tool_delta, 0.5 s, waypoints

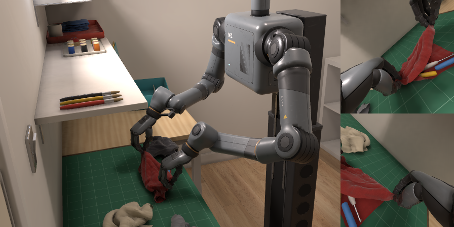R -148 703 1364, -1 100 0, -91 -1 -42, 0, tips 17 46 121, 25 58 124, 6 53 123, -13 52 121. L -41 749 1181, -8 100 0, 98 8 16, 0, tips 17 -44 121, 24 -58 124, 6 -57 123, -13 -53 121. Base. Camera 1581, -2 38 93, 100 6 0

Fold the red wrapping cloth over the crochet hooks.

R500500500t502511496i499489496m500499499r500500500 L500500499500500500500t502490496i499511496m500503499r500500500 B500500500
